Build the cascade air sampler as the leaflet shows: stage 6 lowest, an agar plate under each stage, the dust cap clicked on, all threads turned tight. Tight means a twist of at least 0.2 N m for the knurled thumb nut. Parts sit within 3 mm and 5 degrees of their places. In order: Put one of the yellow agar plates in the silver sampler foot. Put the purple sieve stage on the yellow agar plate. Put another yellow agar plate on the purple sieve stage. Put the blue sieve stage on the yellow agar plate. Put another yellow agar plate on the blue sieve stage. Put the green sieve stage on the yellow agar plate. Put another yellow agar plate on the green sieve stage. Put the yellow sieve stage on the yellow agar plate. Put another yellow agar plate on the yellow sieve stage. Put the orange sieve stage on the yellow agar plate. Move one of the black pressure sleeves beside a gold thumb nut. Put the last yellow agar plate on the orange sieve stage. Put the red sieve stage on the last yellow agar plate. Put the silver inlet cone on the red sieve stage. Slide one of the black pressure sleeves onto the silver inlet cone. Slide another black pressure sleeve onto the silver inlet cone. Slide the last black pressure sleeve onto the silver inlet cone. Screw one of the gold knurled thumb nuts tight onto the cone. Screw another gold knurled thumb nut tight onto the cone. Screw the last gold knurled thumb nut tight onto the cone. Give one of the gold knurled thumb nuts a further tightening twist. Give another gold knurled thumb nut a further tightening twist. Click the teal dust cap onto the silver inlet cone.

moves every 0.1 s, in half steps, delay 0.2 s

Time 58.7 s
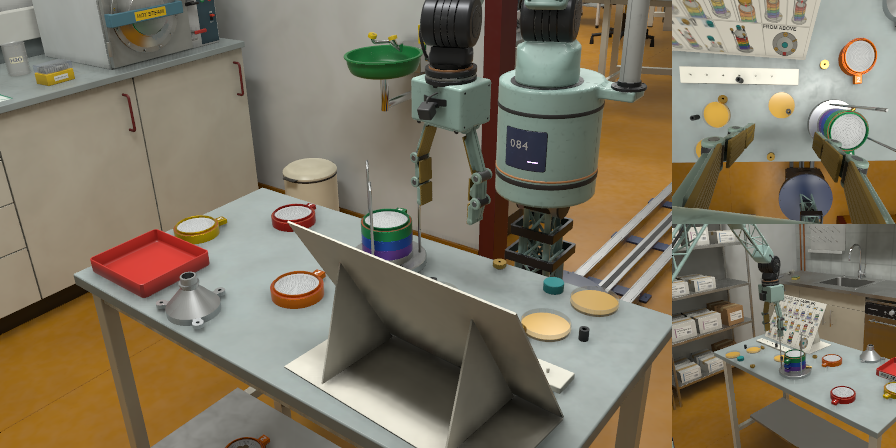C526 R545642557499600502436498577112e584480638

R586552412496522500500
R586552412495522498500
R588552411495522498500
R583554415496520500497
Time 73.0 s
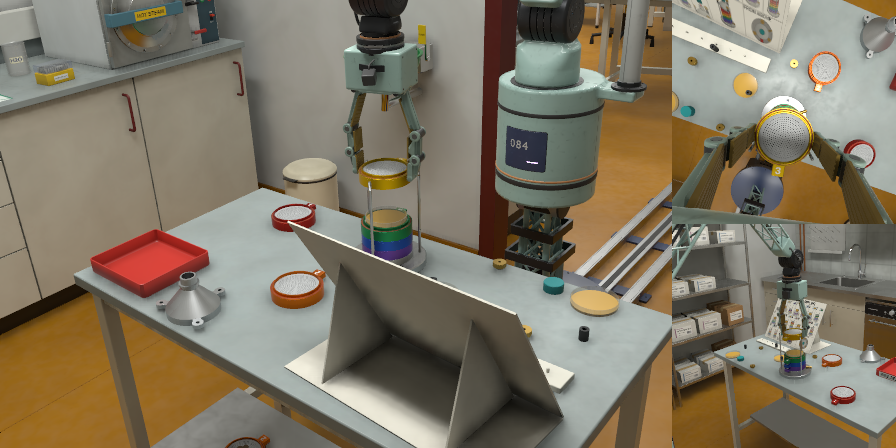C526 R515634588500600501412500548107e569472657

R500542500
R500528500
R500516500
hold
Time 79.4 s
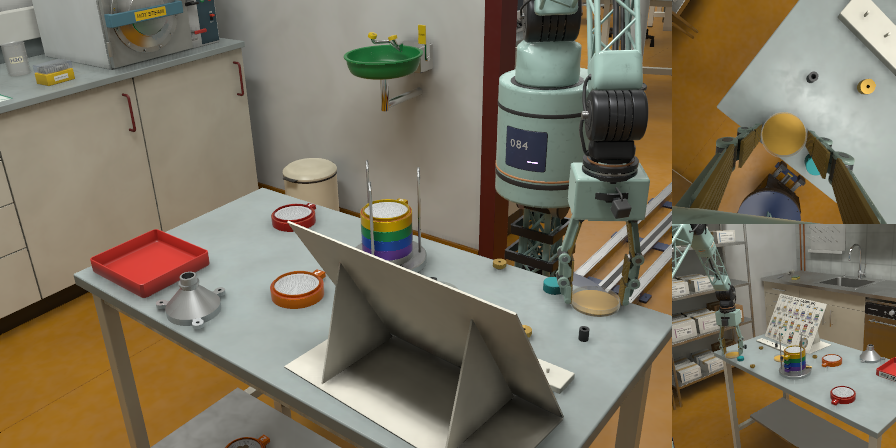C526 R608679537500600501401500516087e618502609

hold
R500484500
R498464501
R493440505
R485428510
R457416523500504500500
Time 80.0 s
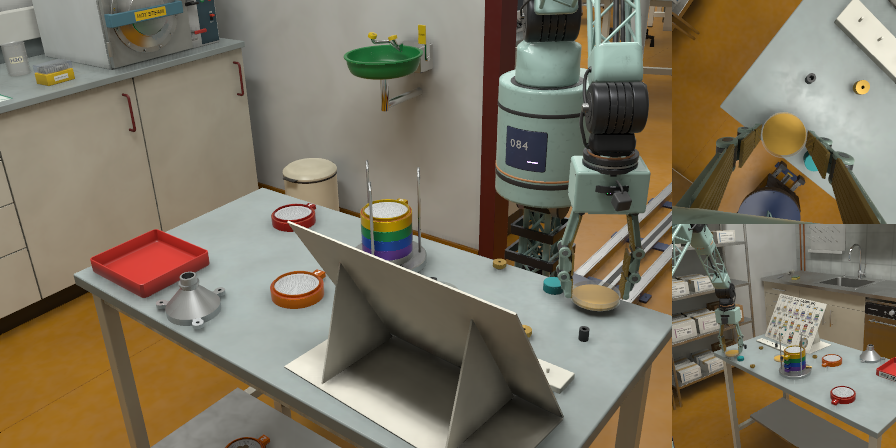C526 R608674537500600500401500516087e618500611

R430408535502508499500
R413408546502512499500
R410412549504512499500
R408414550504512500500
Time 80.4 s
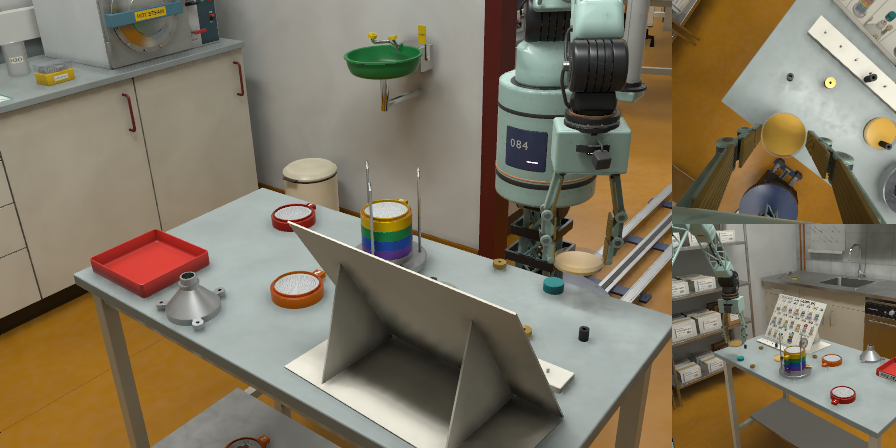C526 R598657542500600499402500519087e615488620

R408414550504510500500
R408414550503510501500
R406414551503510501500
R404420552503512503500
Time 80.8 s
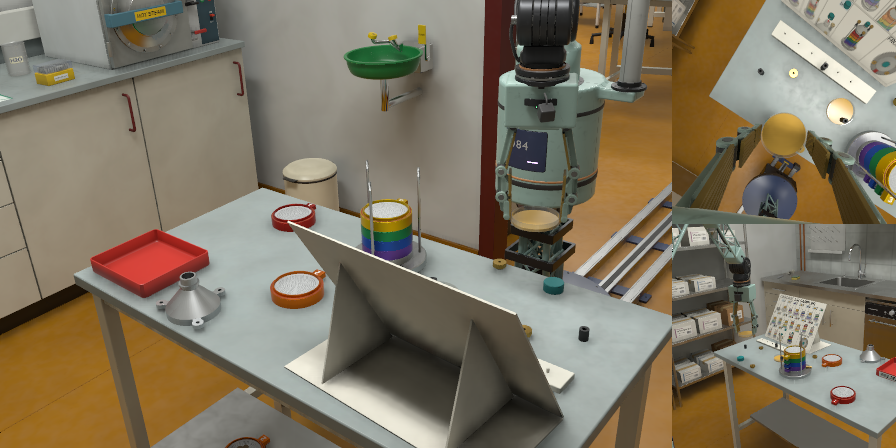C526 R580639552501600499404501527087e605476634

R400428553505512502500
R393442556505512502500
R386454561503512501500
R382472562503512501500
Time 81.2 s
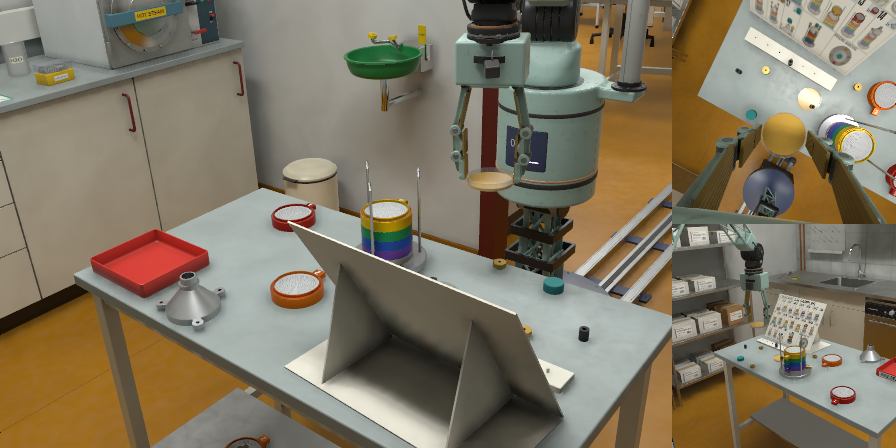C526 R563625562500600499406501534087e597466648

R381486565503512501500
R379496563503510503500
R381506565503510503500
R392532558501510504500
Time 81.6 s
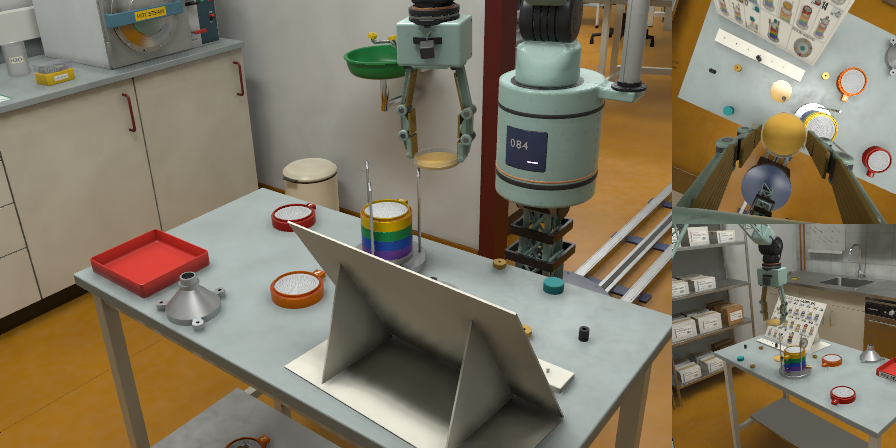C526 R536618576502600499410502543087e586463657

R409564548501510504500
R445594530
R476604511
R497592503
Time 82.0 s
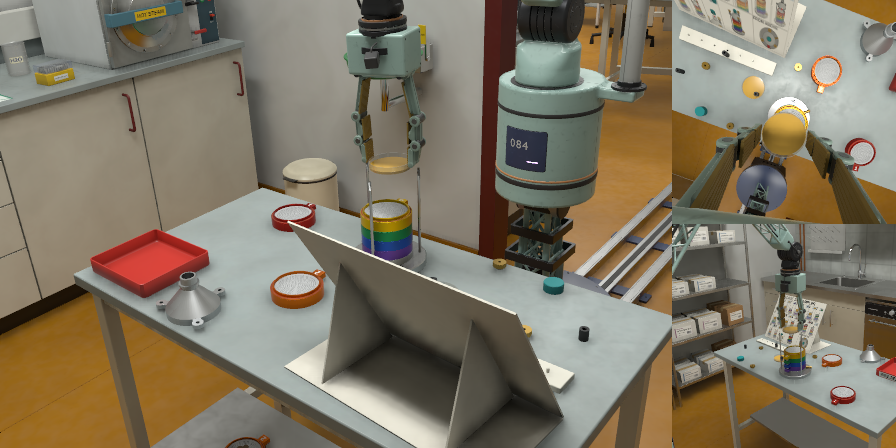C526 R516626588502600500413502549087e573467661

R502568499
R502544499
R502530499
R502518499
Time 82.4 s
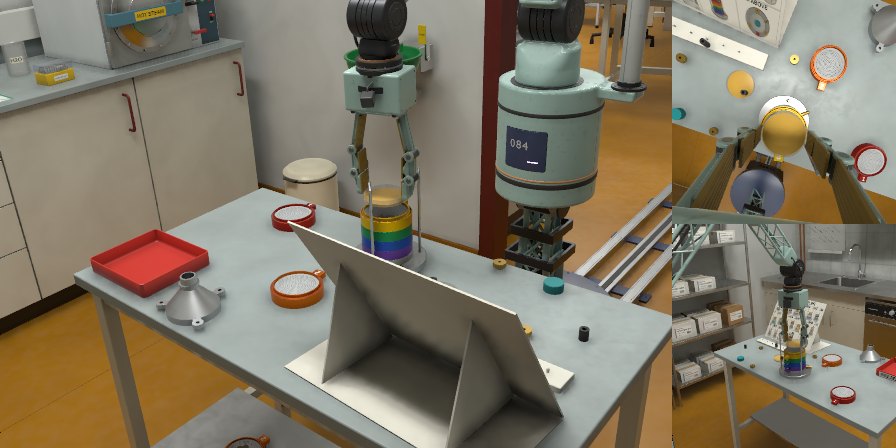C526 R514643588500600500413500549087e566475655

hold
hold
hold
R500506500
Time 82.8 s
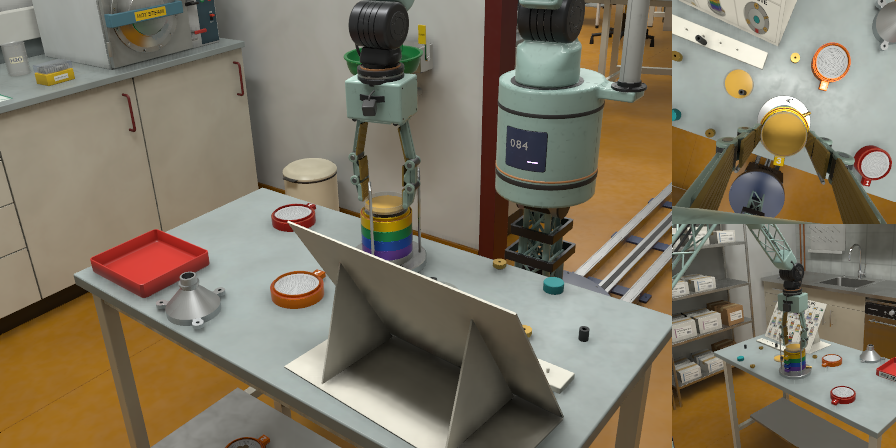C526 R515646588500600500413500549087e565477653

R500512500
R500516500
R500514500
hold
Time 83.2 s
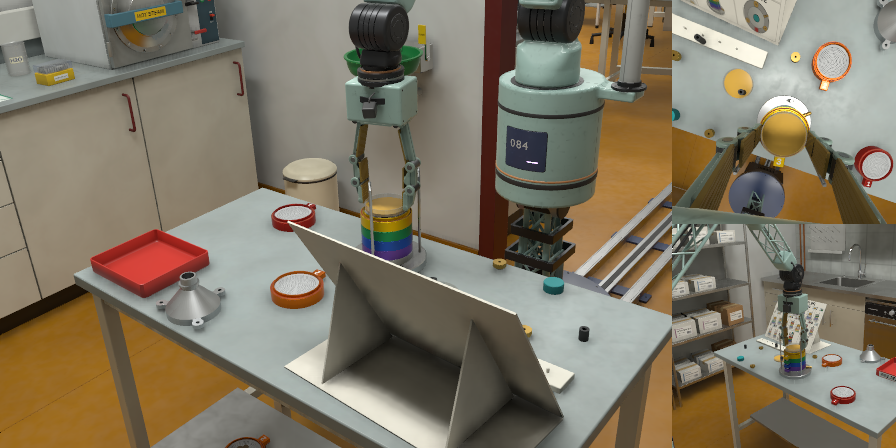C526 R515647588500600500413500549087e565478653

hold
hold
R498502501500500500515
hold
hold
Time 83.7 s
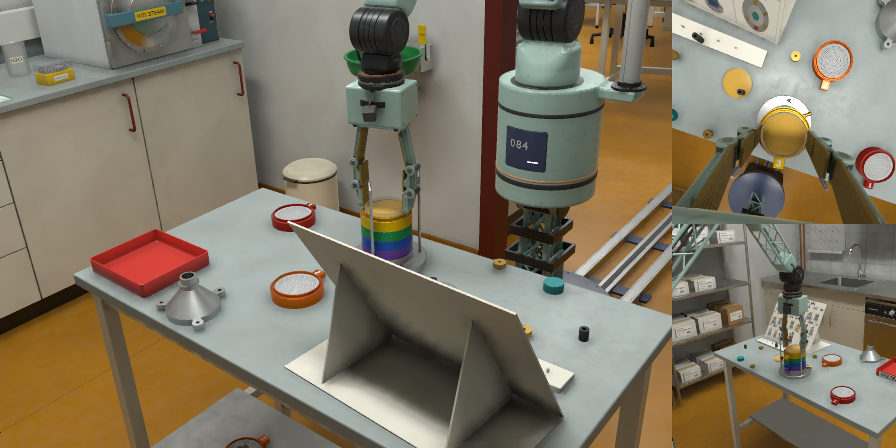C526 R515649588500600500413500549087e565478652

hold
hold
hold
hold
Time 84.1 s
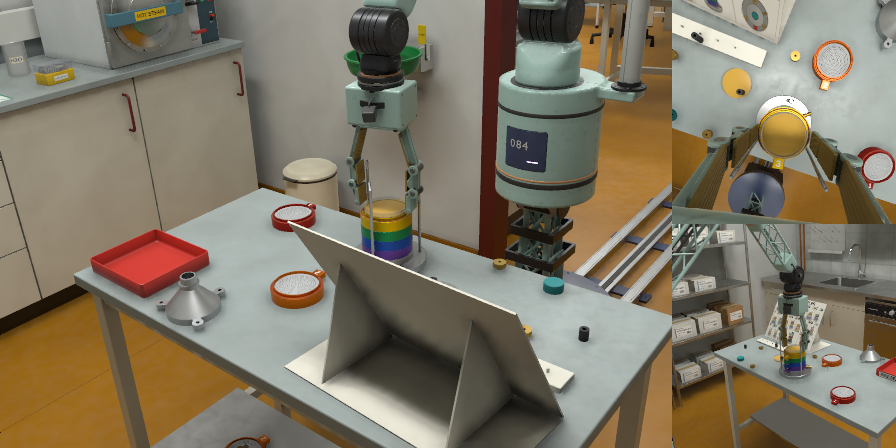C526 R514649588500600500413500549102e564479652

hold
R502480499
R500454500
R499414498
R492392495500500500503
R461396476500502500500
R426422458502504499508
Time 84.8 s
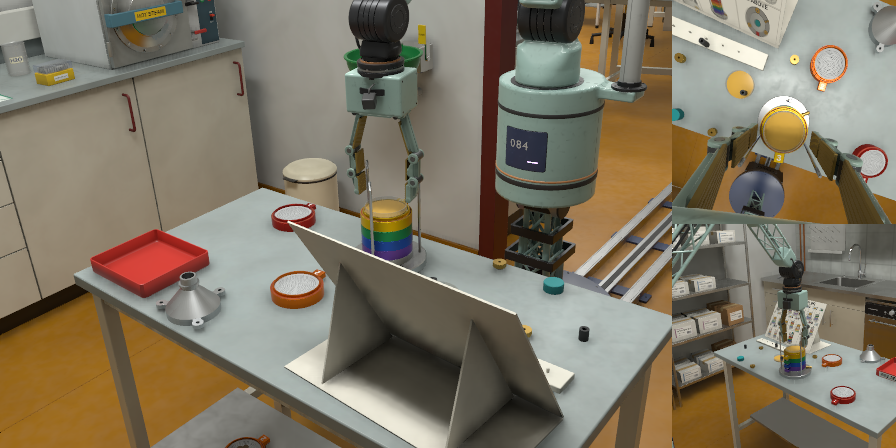C526 R514640588500600500413500549102e567474656

R396466439503506497500
R386500432501508497505
R386538432500510500500
R395566437499510503504
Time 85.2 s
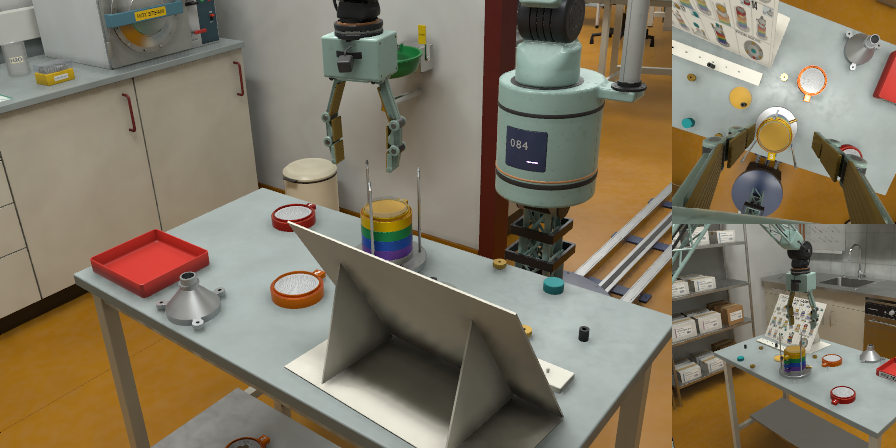C526 R502623581500600500414500551110e565474657

R409594447497508503500
R423614456495508504504
R439626463496508506500
R447626469496508506500
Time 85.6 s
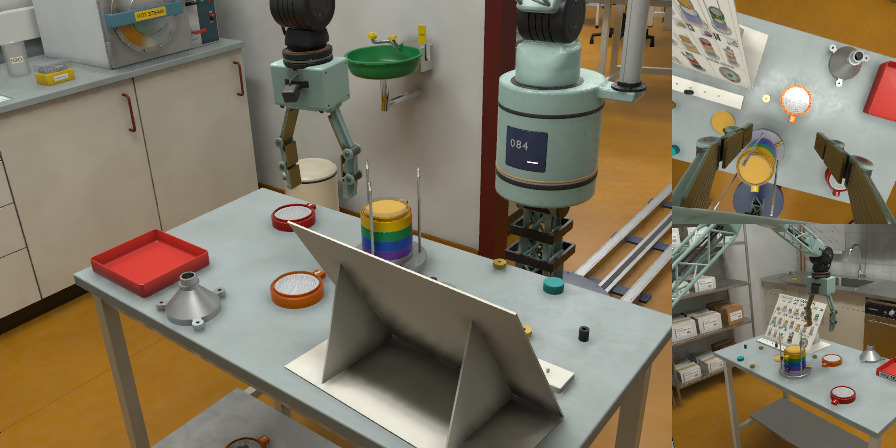C526 R481634568502600502417501556119e549496645

R457618476496506506503
R466602483
R481574490495502504500
R492548495497502503500
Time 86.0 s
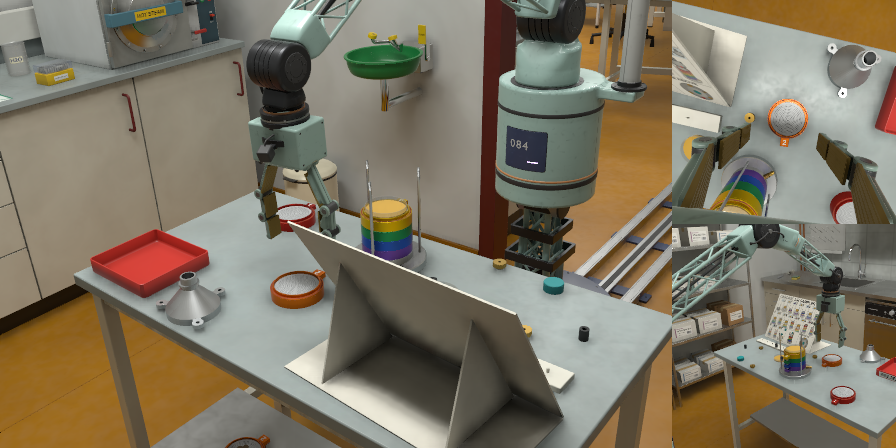C526 R470658562502600502420500560126e539518637

R497524499
R500510500
hold
hold
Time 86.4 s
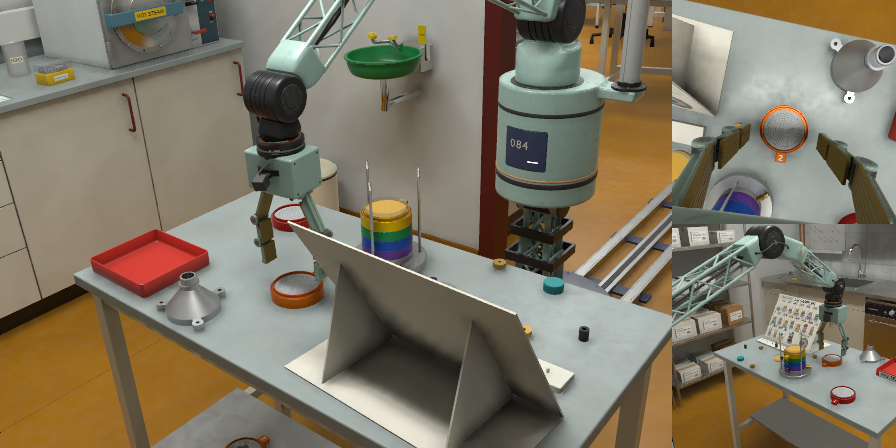C526 R467669560501600501421500561126e536526635

R500516500
R501532502
R501544502
R498542501
